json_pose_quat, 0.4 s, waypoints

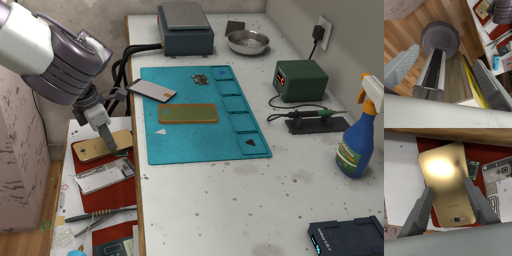R 488 -230 20, 25 -12 -96, -41 -91 1, 56. L 309 -32 446, 0 0 -100, 0 -100 0, 104. Camera -54 -856 676, 66 45 -60, 58 -81 5
{"right": {"position": [0.488, -0.230, 0.020], "rotation": [0.035, 0.968, -0.209, 0.135], "gripper": 0.056}, "left": {"position": [0.309, -0.032, 0.446], "rotation": [0.001, -1.000, -0.001, 0.002], "gripper": 0.104}}

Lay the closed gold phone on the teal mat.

{"right": {"position": [0.483, -0.228, 0.029], "rotation": [0.036, 0.966, -0.214, 0.138], "gripper": 0.087}, "left": {"position": [0.307, -0.032, 0.447], "rotation": [0.001, -1.000, 0.000, 0.002]}}
